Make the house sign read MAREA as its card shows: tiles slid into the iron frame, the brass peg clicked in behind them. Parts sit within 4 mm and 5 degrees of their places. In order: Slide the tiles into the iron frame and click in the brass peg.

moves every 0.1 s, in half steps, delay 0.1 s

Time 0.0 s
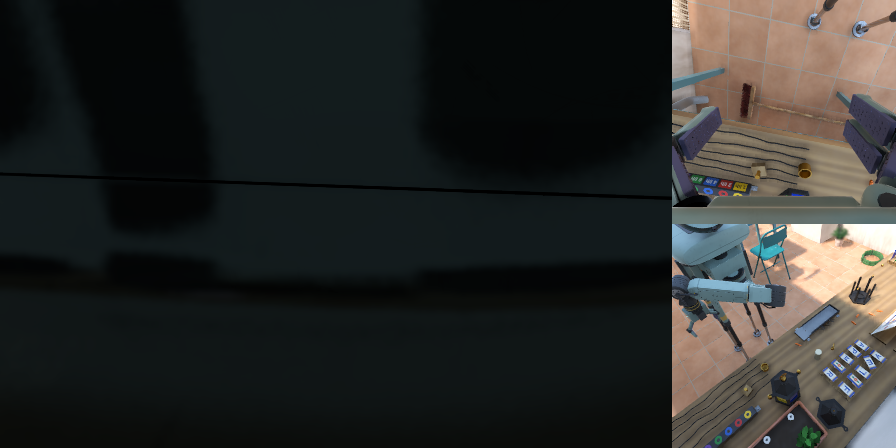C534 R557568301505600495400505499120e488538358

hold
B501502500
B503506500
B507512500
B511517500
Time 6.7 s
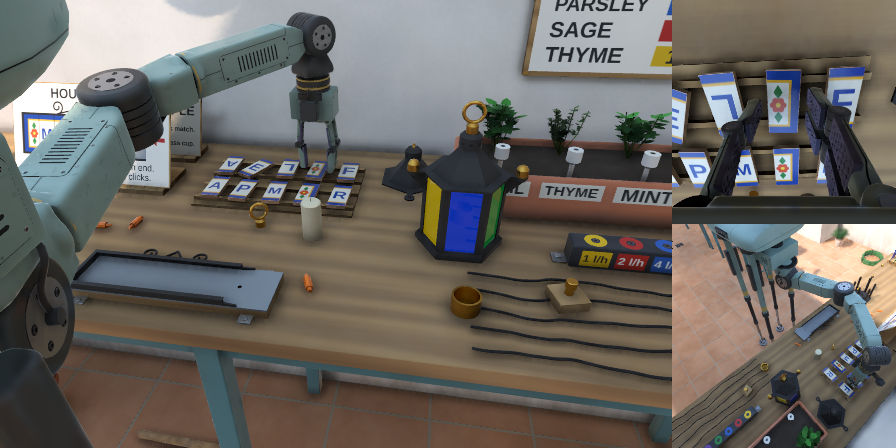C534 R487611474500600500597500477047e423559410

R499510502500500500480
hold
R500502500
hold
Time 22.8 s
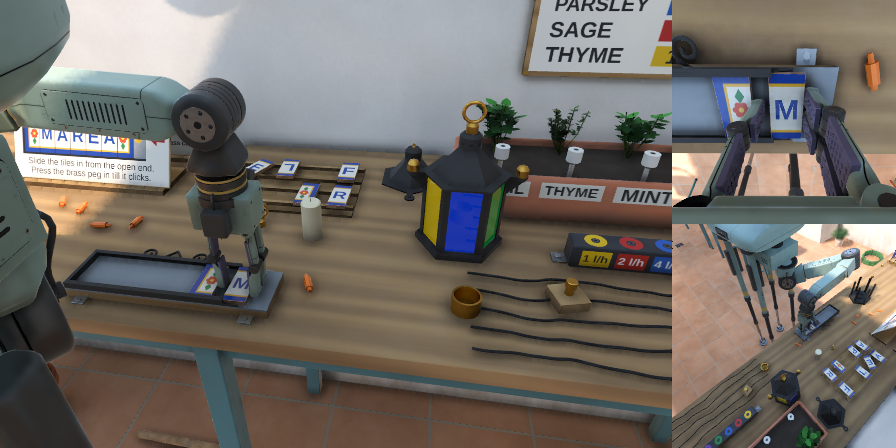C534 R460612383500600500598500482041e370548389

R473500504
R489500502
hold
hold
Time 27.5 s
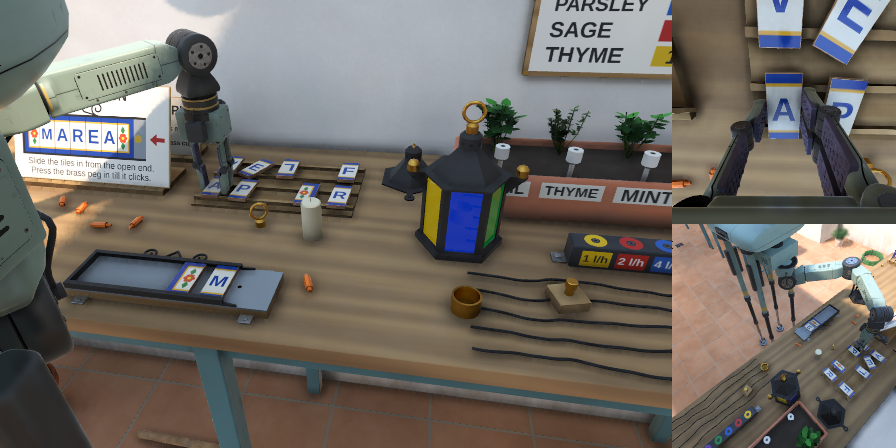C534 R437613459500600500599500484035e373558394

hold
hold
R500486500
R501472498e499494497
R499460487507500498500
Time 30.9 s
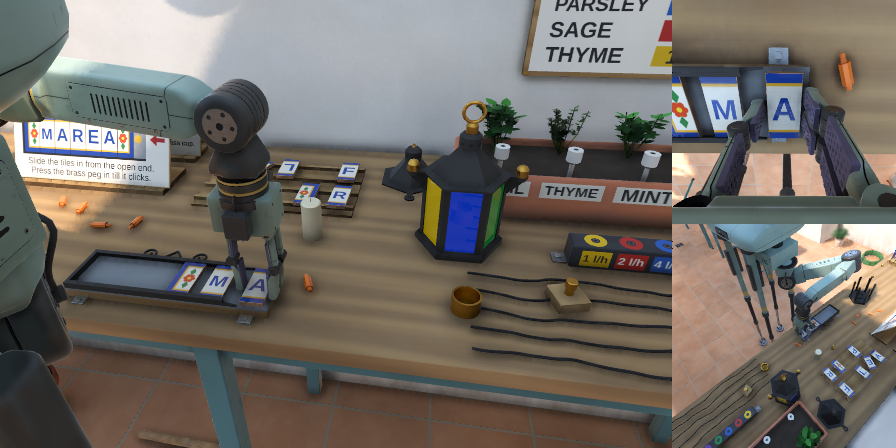C534 R469612382500600500598500483041e379545394

R499500502
R489500502e489510496
R473500504
R452500507
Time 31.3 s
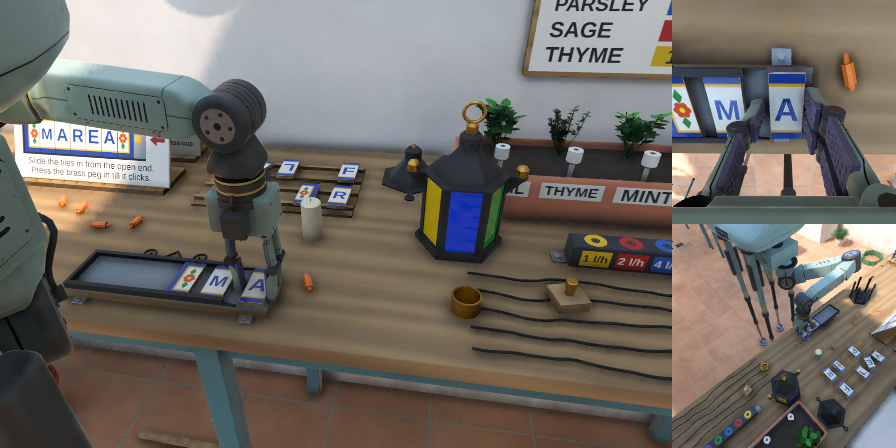C534 R467612382500600500598500482041e378546394

R437500512
R440500511
R449500510
R470500506
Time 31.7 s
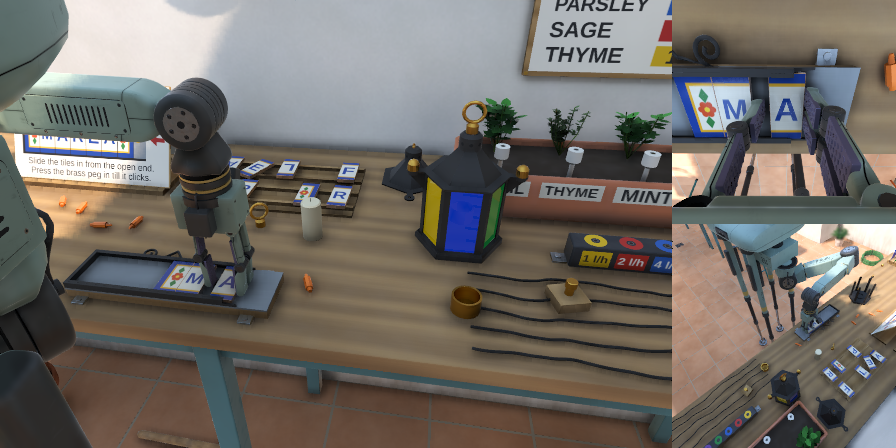C534 R456612384501600500598499483041e366549386

hold
hold
hold
hold
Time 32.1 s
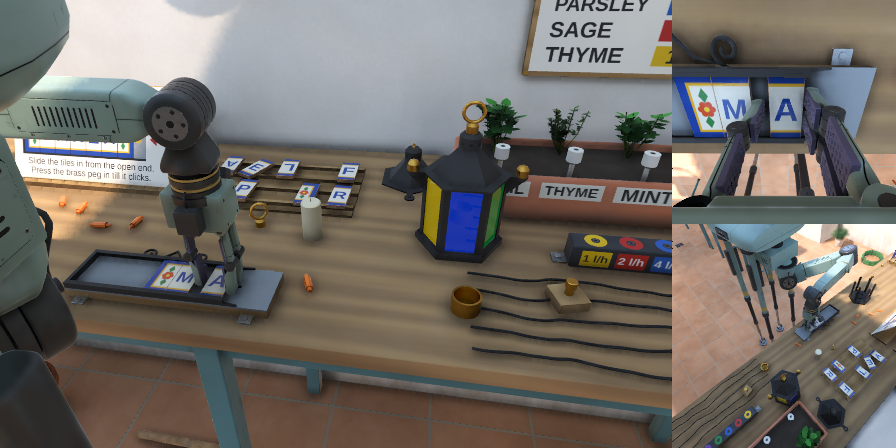C534 R453612385500600500598500482041e362550383

R500488500
R502474501502500501507
R509460510510500495500
R519452522521502489500
R533446543530502484500
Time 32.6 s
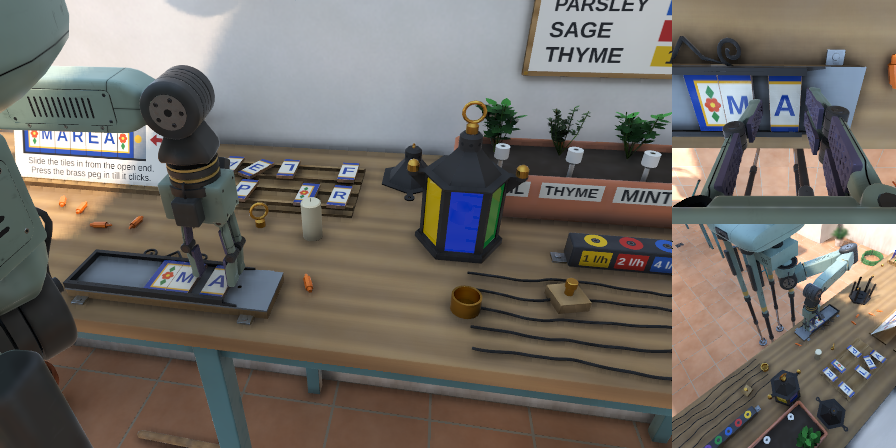C534 R454607385501600503598499482048e363547382

R546444563534502483500
R560444579527502485500e531482520
R566446585519502490500e545484534
R568454591511500494500
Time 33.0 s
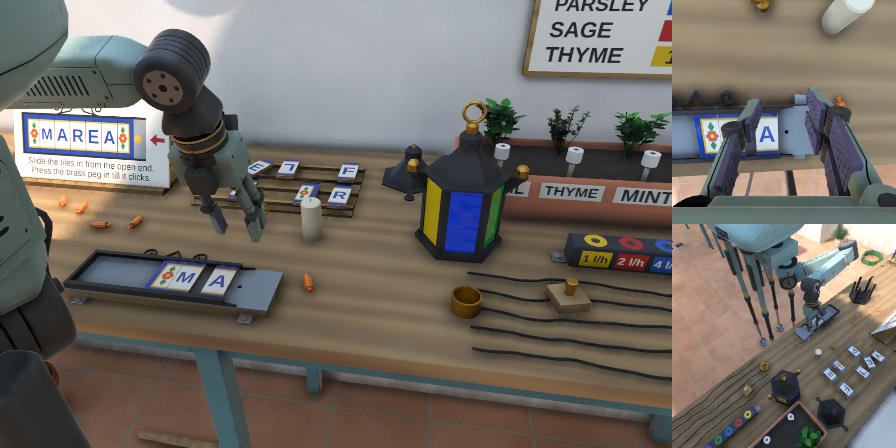C534 R463595398512596524598492480048e365543383

R570460596506500496500
R572468596503502497500
R572478596
R571492598498502499500
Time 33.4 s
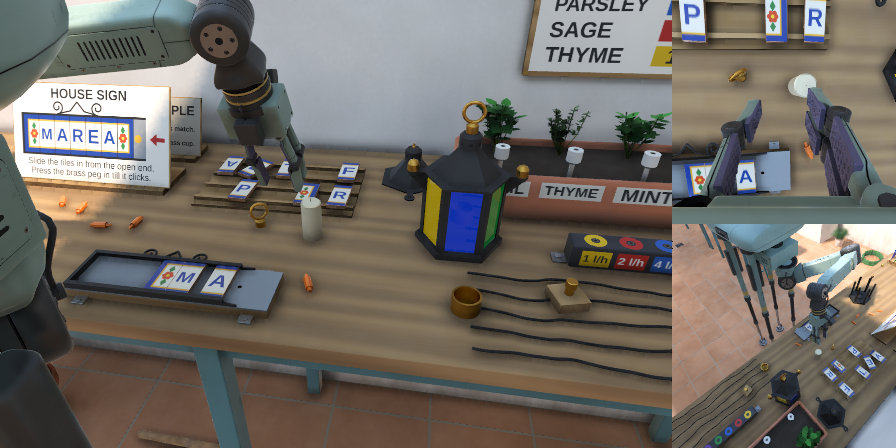C534 R478587417516595529597490479048e379539392

R570508596492502503500
R564534585490502505500
R549556566491502507500
R529564541494500504500
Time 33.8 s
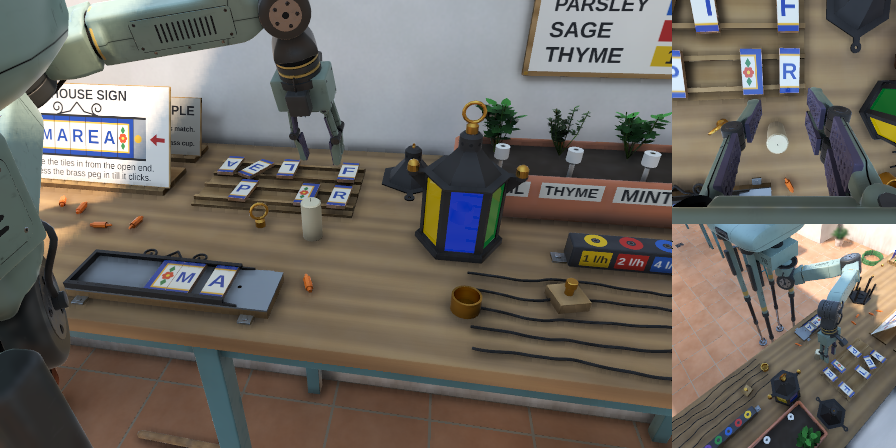C534 R492588437514596523597491478048e396541401

R515560521497500501500
R504538506
R500514500
hold
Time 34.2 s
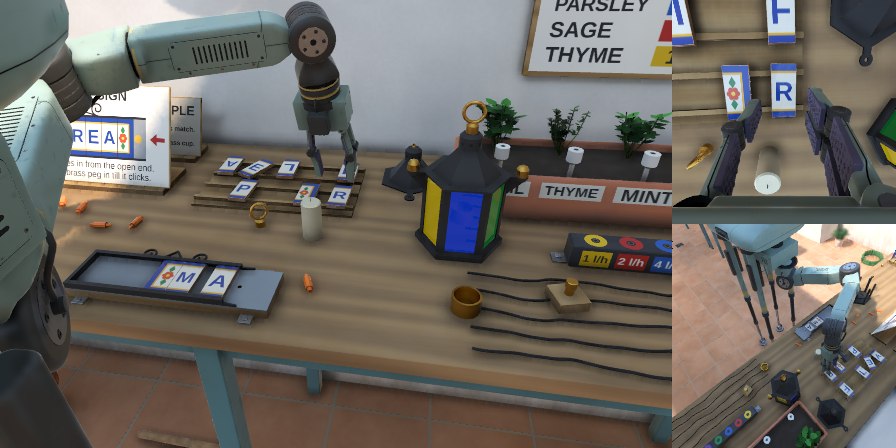C534 R496599443512597520597493478048e403546405

R500502500
hold
hold
R503508503492500505500
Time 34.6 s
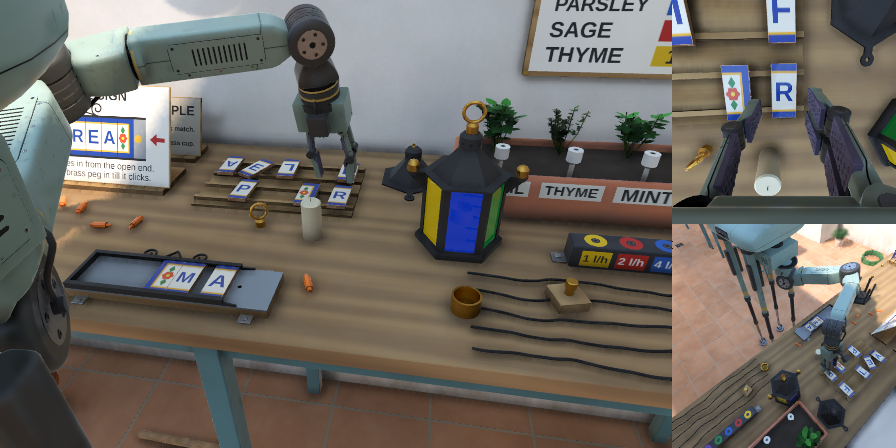C534 R496599443512597520597493478048e402546405

R505518508486500509500
R508532514478500513500
R509538516475500514500
R508538514480500514500
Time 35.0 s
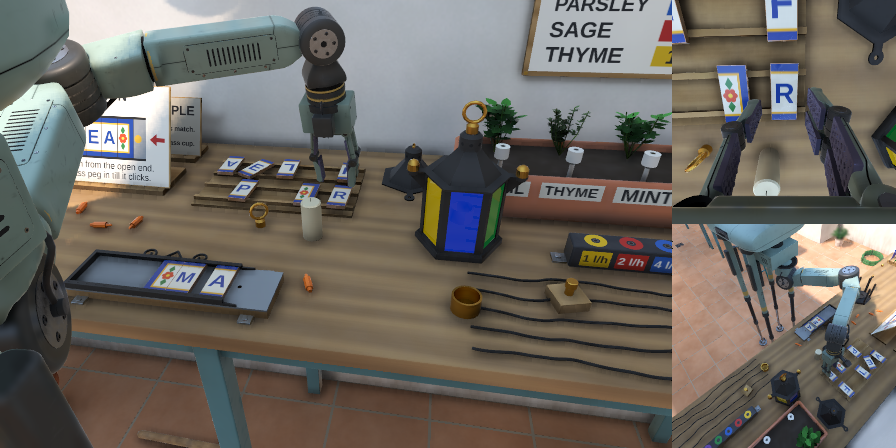C534 R497603444506599511598496479048e408549407

R505532508488500508500
R501526503
R500524500
R500518500500500500500
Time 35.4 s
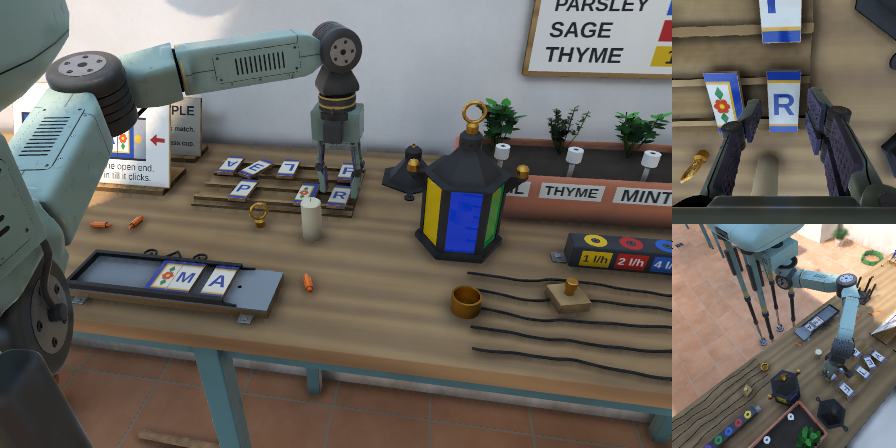C534 R498610446500600500598500479048e416553409

R500512500
hold
R500502500
hold
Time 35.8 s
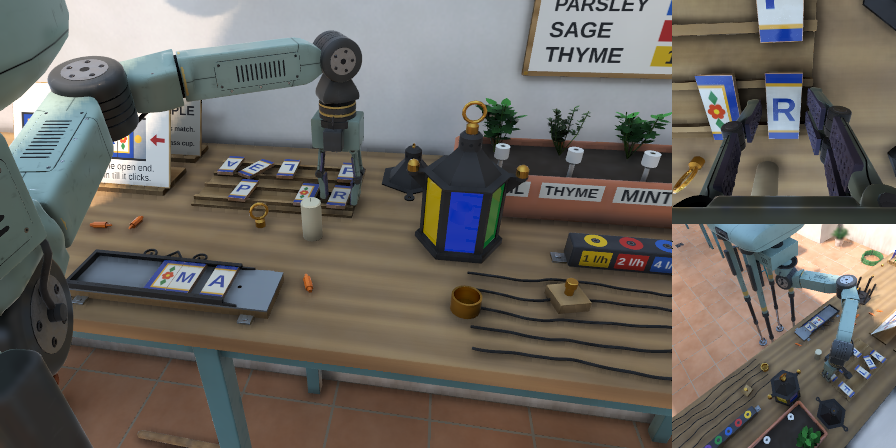C534 R498613446500600500598500479048e416554409

R500500500500500500480
hold
hold
hold
hold
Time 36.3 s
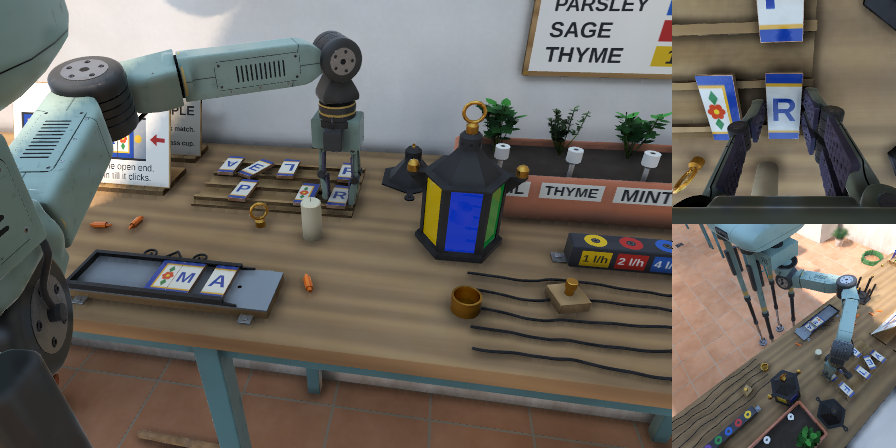C534 R498613446500600500598500479035e416554409

hold
hold
R500500500500500500490
hold
hold
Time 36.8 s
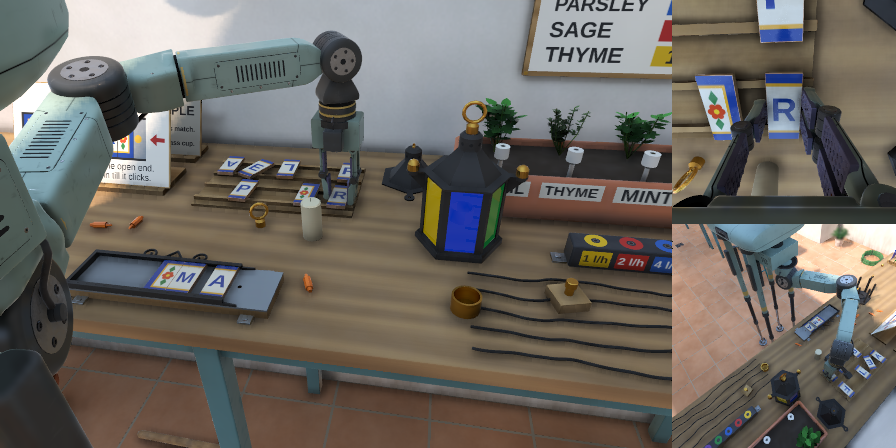C534 R498613446500600500598500479035e416554409

hold
hold
R500486500
R500470500
R501454498
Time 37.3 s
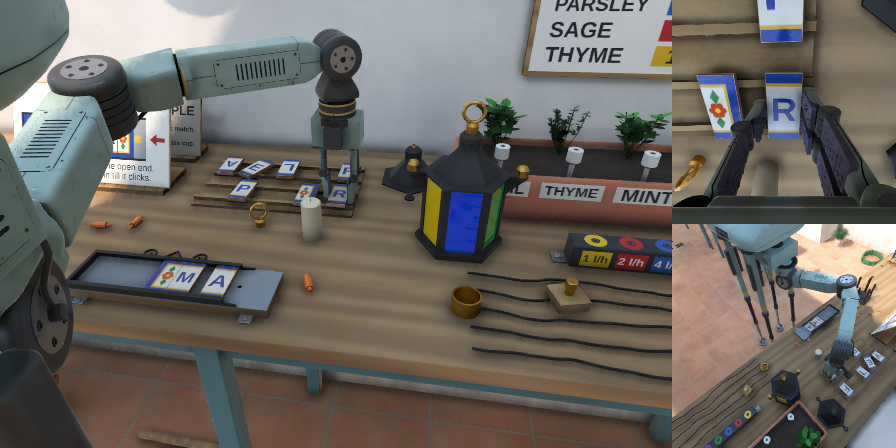C534 R498611446500600500598500479034e416554409

R498444495503500499500e494478493
R493426484511500494500e470468488
R486412471520498488500
R476414446529498481500
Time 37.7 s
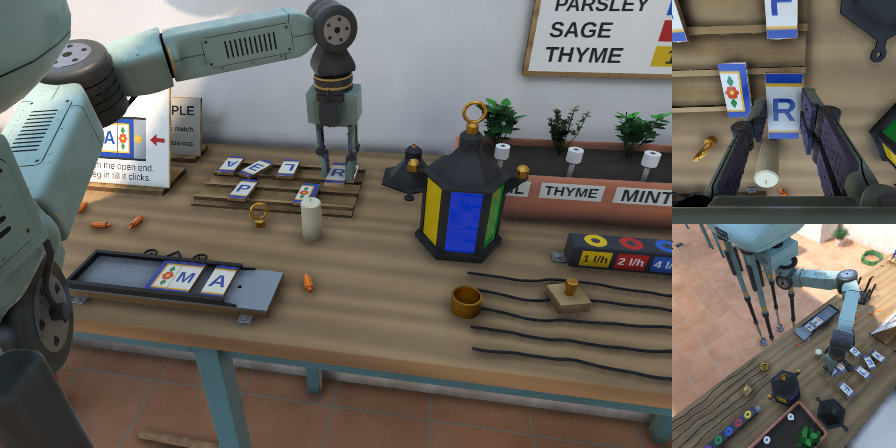C534 R497598444503600506598498479034e414548407

R467430423534500479500
R459456405528500483500e396472458
R455480395516500487500e416516474
R454502392505498493500e434530483
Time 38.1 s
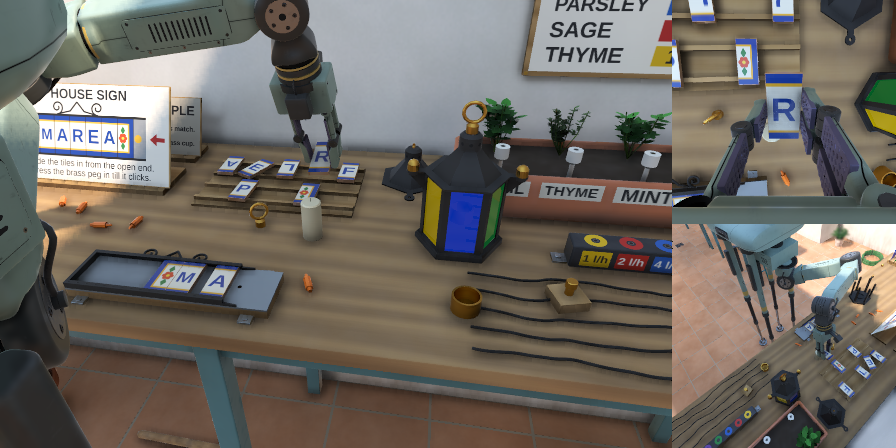C534 R490585427516595528597490478034e394539399

R451516393496498499500e447520482
R452530391493500502500
R453540394490500505500
R453552398484498507500
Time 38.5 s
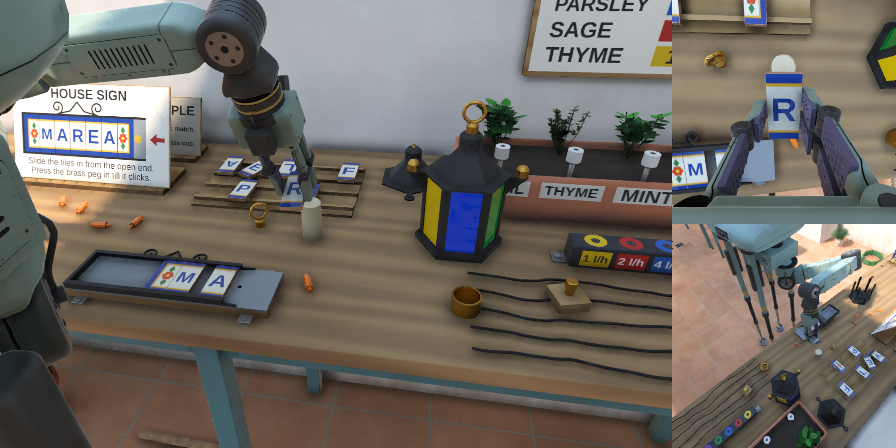C534 R480589404518594528597488479034e381543395

R454560407479498511500
R460562420472500517500
R467560436468500522500
R479552460471500521500e522522521
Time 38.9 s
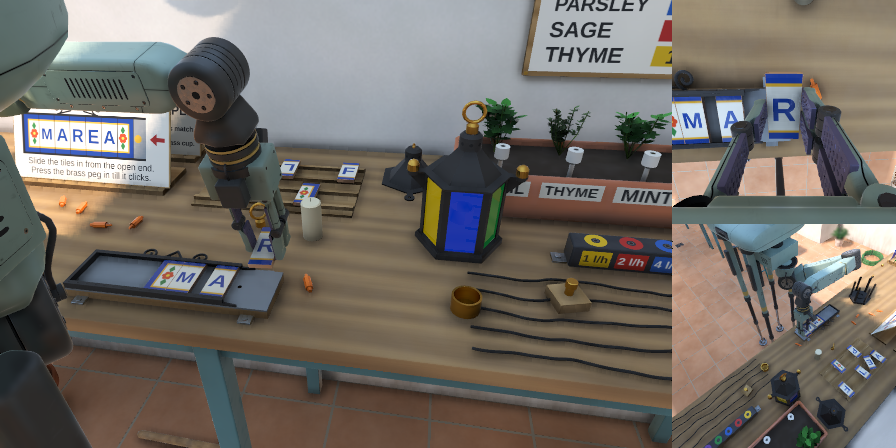C534 R471601386509599513598493481034e376545393

R489542479479498515500
R495524490488498508500
hold
R500500500
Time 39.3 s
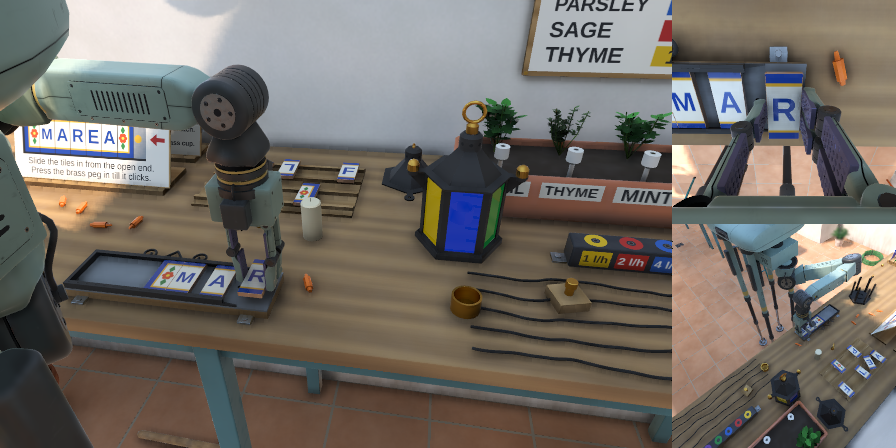C534 R469608382500600500598500483034e380549396

hold
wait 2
R500510500
R500520500500502500500
R500522500
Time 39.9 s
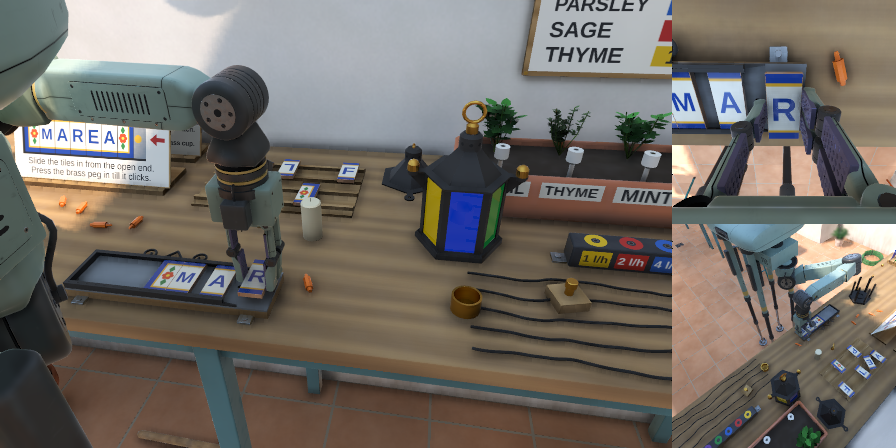C534 R469609382500600500598500483034e380549396

R500514500500500500510
R500506500500500500506
R500502500
hold
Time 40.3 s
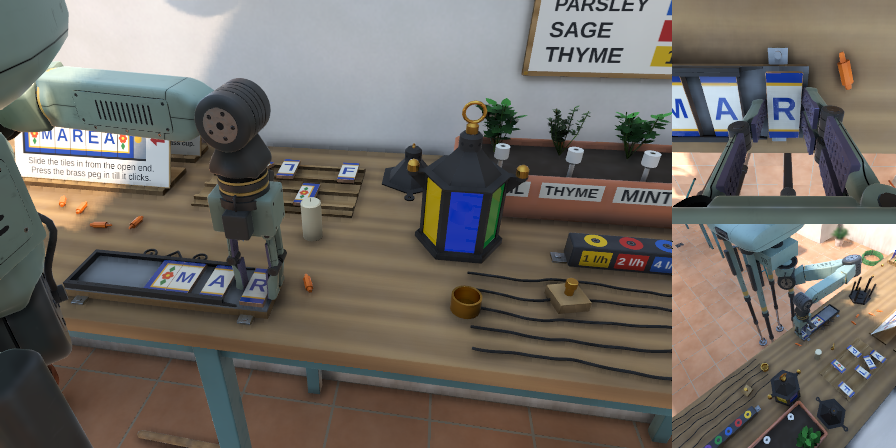C534 R469612382500600500598500482041e380550397

R497500501
R489500502
R473500504
R451500509
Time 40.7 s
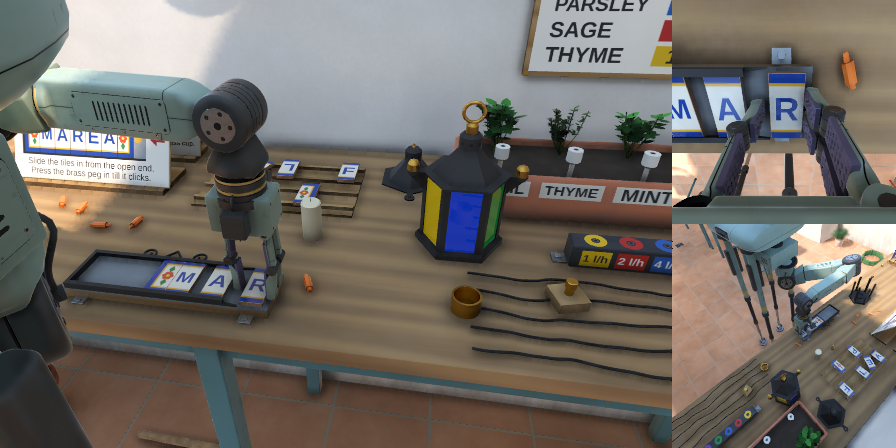C534 R467612382500600500598500482041e379551396

R440500511
R438500510
R449500510
R472500506
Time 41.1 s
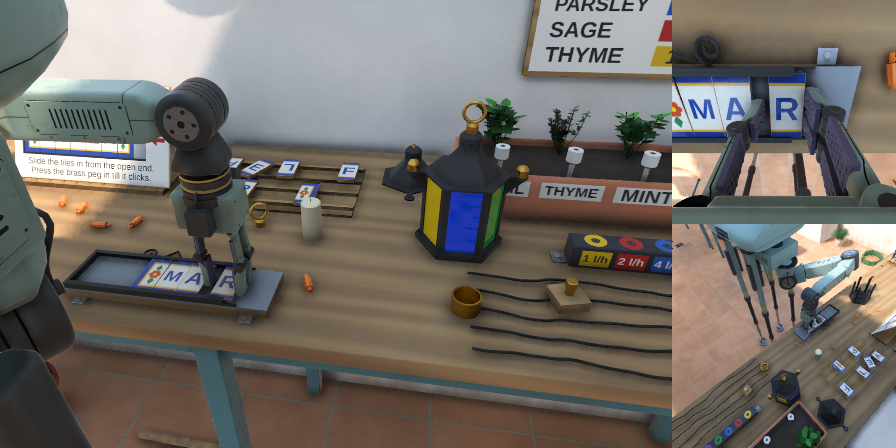C534 R455612384500600500598500482041e366553388

R490500503
hold
R500500500
R500498500
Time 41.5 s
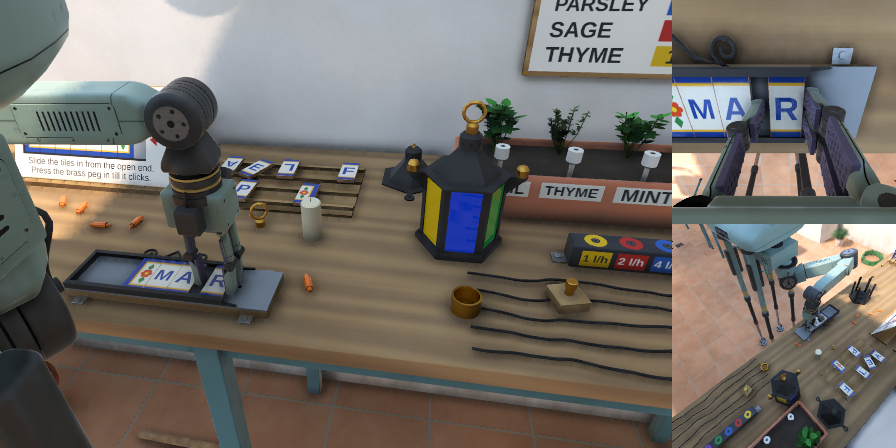C534 R453612385500600500598500482041e363554385

R500488500
R501476503501500498507e501498498
R499462513508502497500
R499456525517506494500
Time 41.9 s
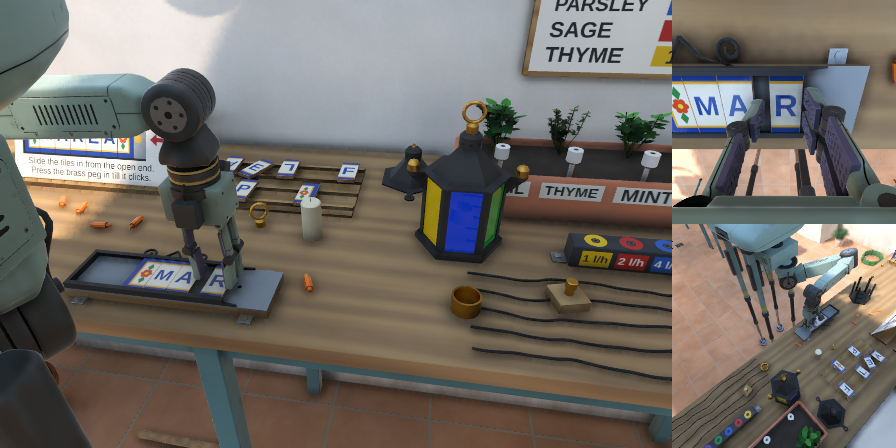C534 R453608385501600501598500482042e363553385

R498454551531510491500
R496458576538514489500
R494462598533514493500
R492468609524514499500
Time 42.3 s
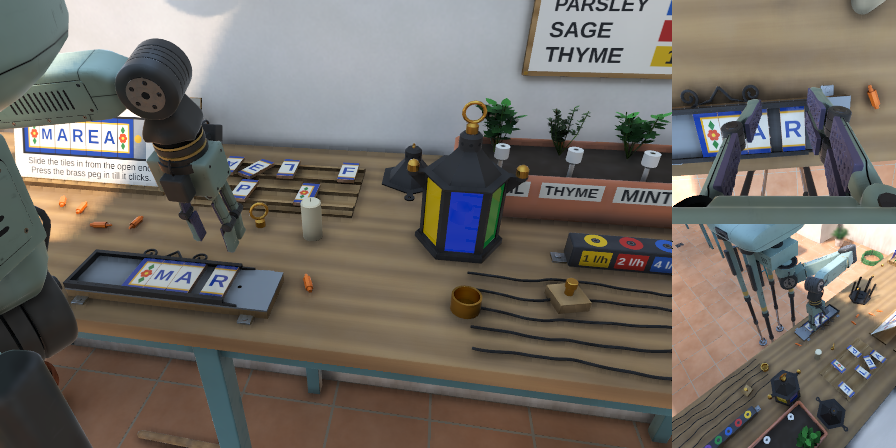C534 R452599397508597523596499473048e359552380

R491474612516514502500
R492480615511514504500e509512514
R493486617506512507500
R496490616506512507500
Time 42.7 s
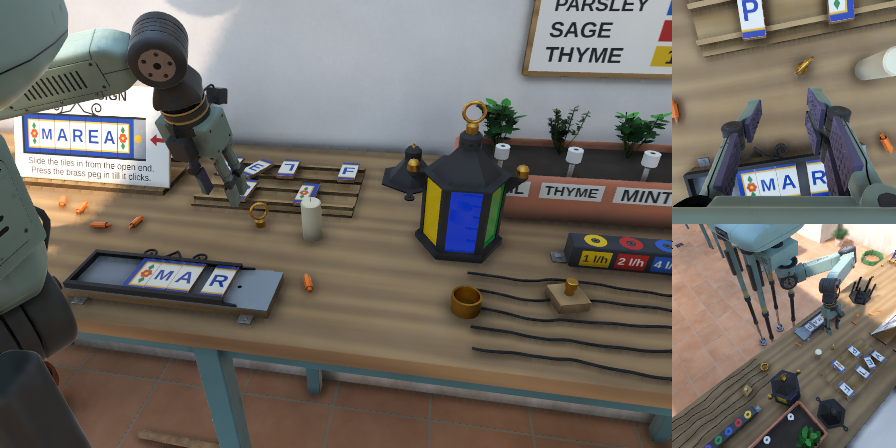C534 R451594421509595531593503464048e359553380

R497494619506512507500
R500496618506514507500
R504502617506514507500
R507508614508514507500
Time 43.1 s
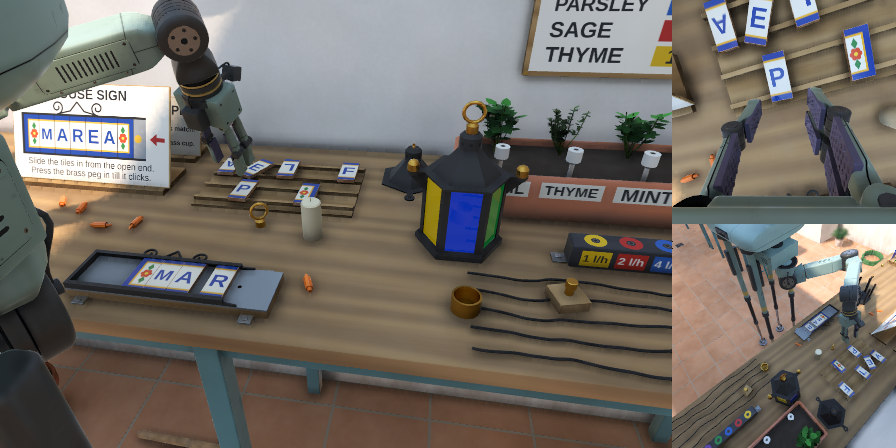C534 R450592446507594533589509455048e365554386

R510516607509514505500
R513522595507514505500
R511532573505512504500
R509536549505510504500
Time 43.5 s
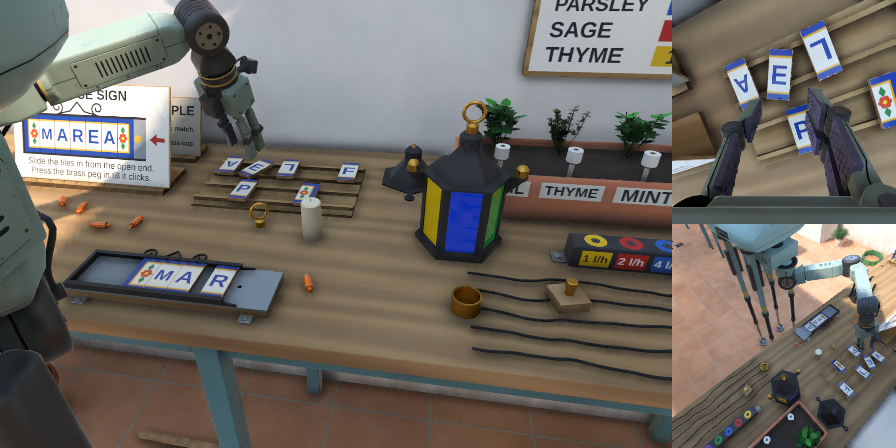C534 R452596467507593536584514447048e373555394

R506524524
hold
R500502500
hold
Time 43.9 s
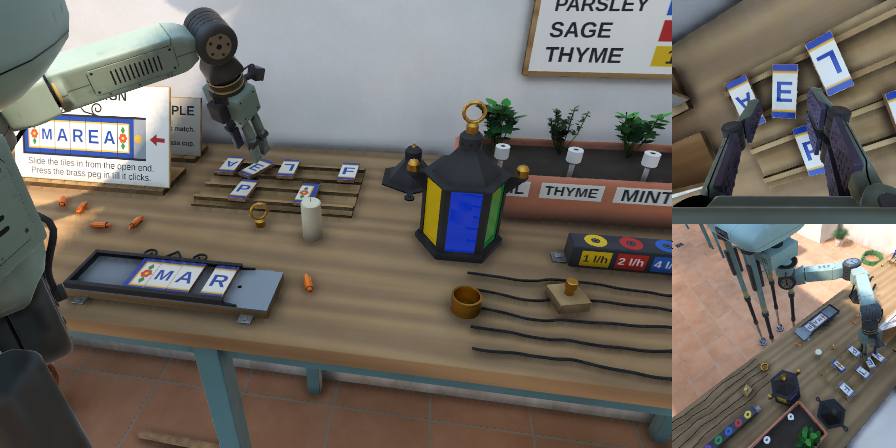C534 R453600471507593537582516445048e376557396

hold
hold
R502506507489500502500
R505516515474500505500
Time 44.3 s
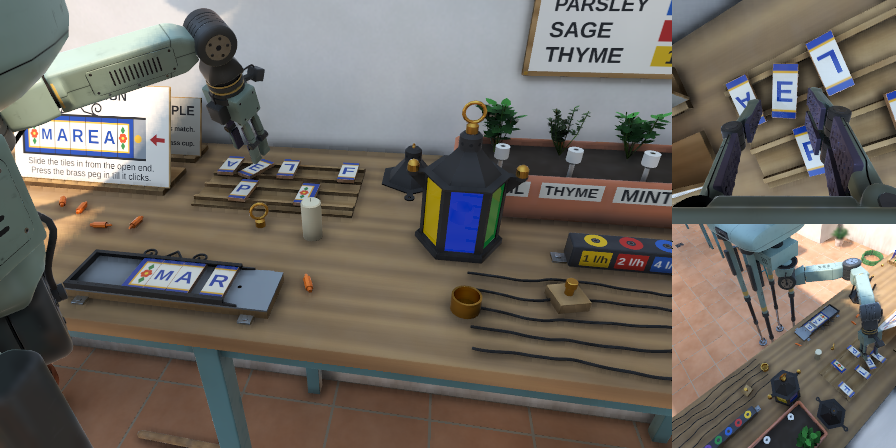C534 R453600471507593536582516445048e376558396

R507526522462500509500
R507532526456500509500
R505532521463500507500
R505534515472500506500
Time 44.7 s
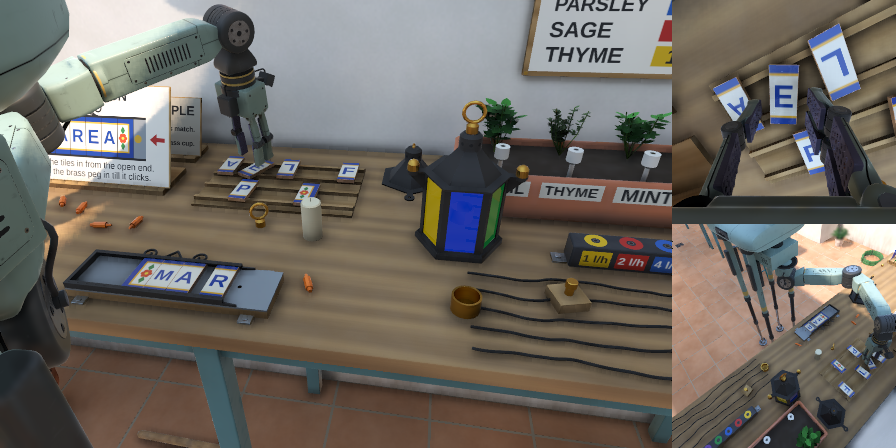C534 R454606476502600510581504442048e390558403

R502530507486500503500
R501524503
R498518499500500500500
R500512500500500500480
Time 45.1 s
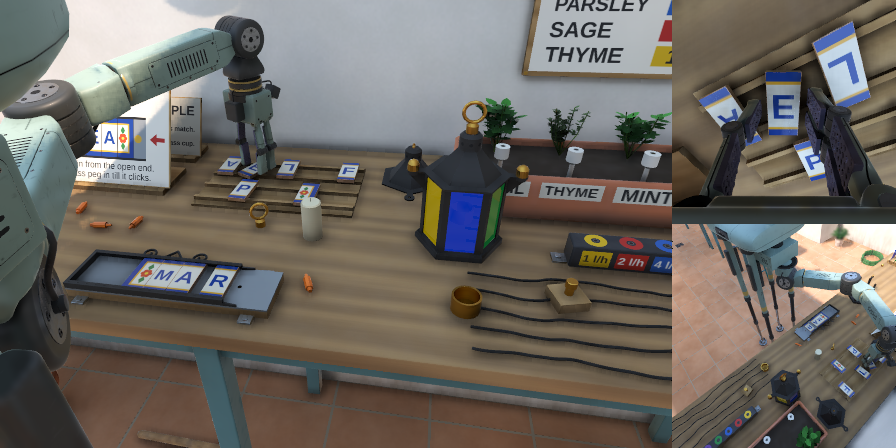C534 R454612478500600500581500441048e399561407

hold
hold
hold
hold
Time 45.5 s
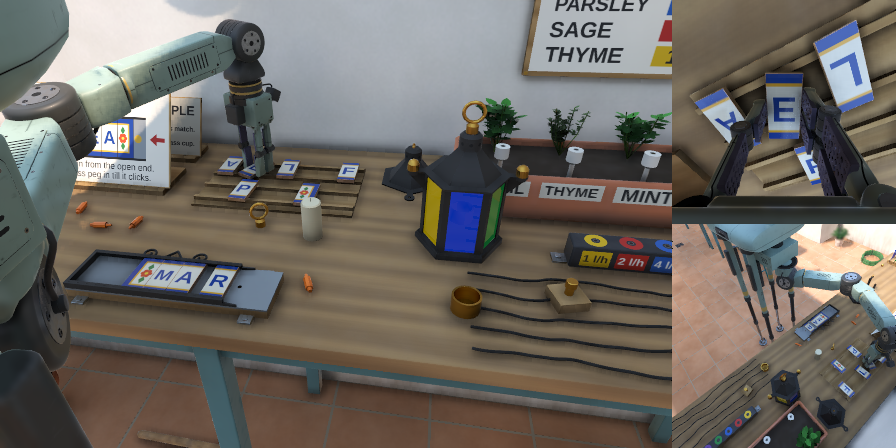C534 R454613478500600500581500441035e399562407

hold
hold
R500500500500500500490
hold
hold
